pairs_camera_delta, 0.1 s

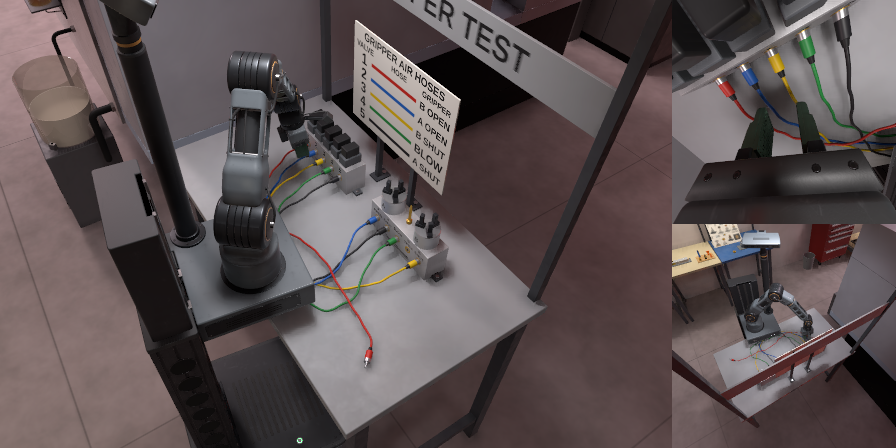R -105 -225 1677, 17 60 78, 30 72 -62, 32. Base. Camera 1227, 0 -67 -75

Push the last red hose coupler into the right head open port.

position x=+25 y=+32 z=-27 rotation rx=-0.4 ry=+6.4 rz=+7.2 | base forward=+0 left=+0 turn_left=+0.0
